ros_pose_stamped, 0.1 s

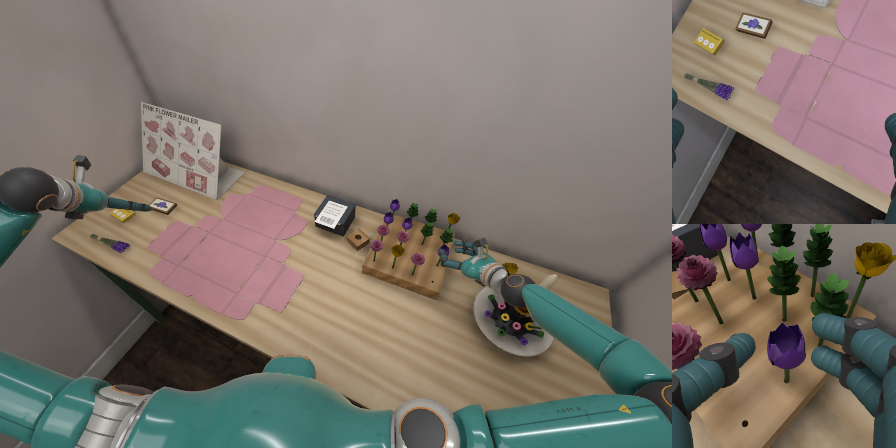R 543 -388 167, 78 37 -50, 44 -90 1, 36, tips 0 -27 146, 12 26 147, -12 25 146. L 457 465 387, 60 23 -77, 8 -97 -23, 126, tips 0 75 145, 12 -74 147, -12 -74 147. Base. Camera 6 -117 898, 64 7 -76, 9 -100 -2
right_pose: {position: {x: 0.5430, y: -0.3881, z: 0.1671}, orientation: {x: -0.842, y: -0.197, z: -0.490, w: 0.107}}
right_gripper: {position: 0.0356}
right_thumb: {thumb_x: 0.0000, thumb_y: -0.0272, thumb_z: 0.1456}
right_index: {index_x: 0.0115, index_y: 0.0256, index_z: 0.1465}
right_middle: {middle_x: -0.0115, middle_y: 0.0253, middle_z: 0.1463}
left_pose: {position: {x: 0.4570, y: 0.4653, z: 0.3867}, orientation: {x: -0.940, y: 0.001, z: -0.319, w: 0.123}}
left_gripper: {position: 0.1261}
left_thumb: {thumb_x: 0.0000, thumb_y: 0.0751, thumb_z: 0.1455}
left_index: {index_x: 0.0115, index_y: -0.0741, index_z: 0.1465}
left_middle: {middle_x: -0.0115, middle_y: -0.0741, middle_z: 0.1465}
base: {forward: 0.0000, left: 0.0000, turn_left: 0.000}

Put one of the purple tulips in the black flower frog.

right_pose: {position: {x: 0.5497, y: -0.3834, z: 0.1485}, orientation: {x: -0.843, y: -0.196, z: -0.489, w: 0.109}}
right_gripper: {position: 0.0363}
right_thumb: {thumb_x: 0.0000, thumb_y: -0.0270, thumb_z: 0.1456}
right_index: {index_x: 0.0115, index_y: 0.0260, index_z: 0.1466}
right_middle: {middle_x: -0.0115, middle_y: 0.0257, middle_z: 0.1464}
left_pose: {position: {x: 0.4564, y: 0.4653, z: 0.3856}, orientation: {x: -0.940, y: 0.001, z: -0.319, w: 0.123}}
base: {forward: 0.0001, left: 0.0001, turn_left: 0.000}
